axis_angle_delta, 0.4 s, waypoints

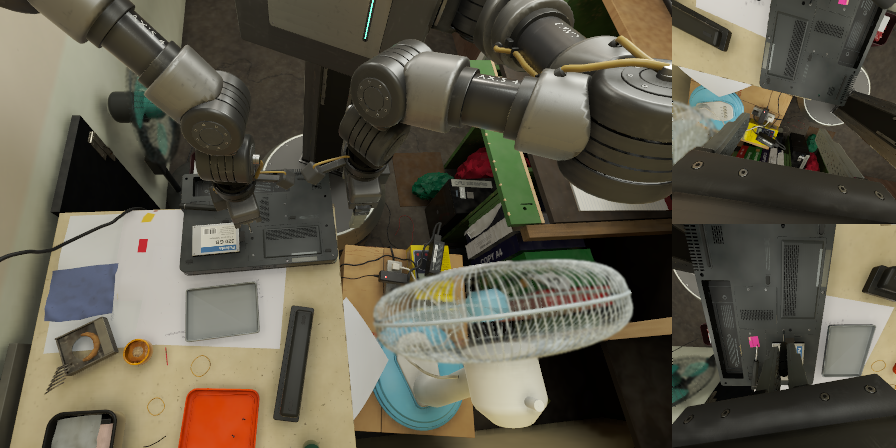R 449 -40 859, 1 0 -100, 77 63 1, 10. L 371 148 927, 0 -1 -100, -91 -42 0, 92. Base. Camera 681 157 1529, -38 -3 -92, -32 94 10

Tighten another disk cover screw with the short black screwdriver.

right position: -0.1 -0.1 -0.4; rotation: -0.03 0.01 1.00 3.6; gripper: 0.0
left position: 0.0 0.0 0.0; rotation: 0.57 -0.80 0.21 0.1
base: 0.0 0.0 0.0
